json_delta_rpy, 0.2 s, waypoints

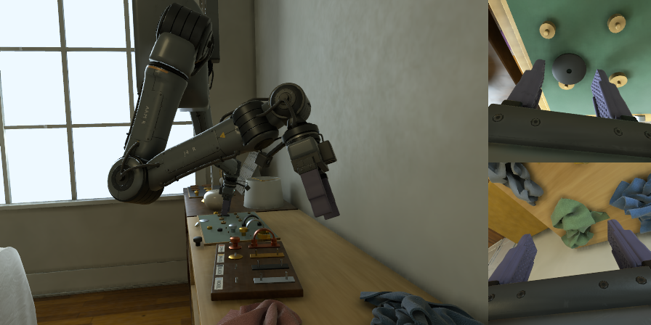R 285 -480 299, 21 -39 -90, 42 86 -27, 94. L 152 724 38, -19 4 -98, -20 -98 0, 62. Base. Camera 87 -1114 448, 9 99 -9, 100 -9 -3

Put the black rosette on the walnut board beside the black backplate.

{"right": {"position": {"x": -0.1, "y": 0.2, "z": -0.3}, "rotation": {"roll": 0.1, "pitch": -0.1, "yaw": 0.1}}, "left": {"position": {"x": -1.2, "y": 0.9, "z": -10.1}, "rotation": {"roll": -0.3, "pitch": 0.0, "yaw": -0.3}}, "base": {"forward": -0.1, "left": 0.0, "turn_left": 0.0}}
